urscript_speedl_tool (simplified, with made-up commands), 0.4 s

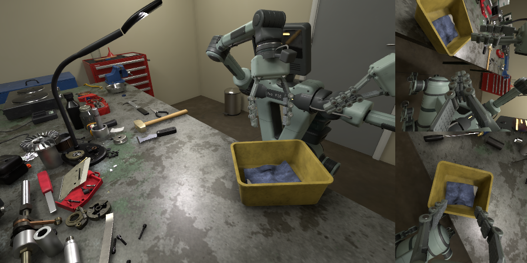R 172 248 472, -1 93 -37, -100 0 3, 70. L 348 239 507, -71 64 28, -60 -76 23, 0. Camera 1316, -4 49 87, 100 8 0

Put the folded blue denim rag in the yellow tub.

halt
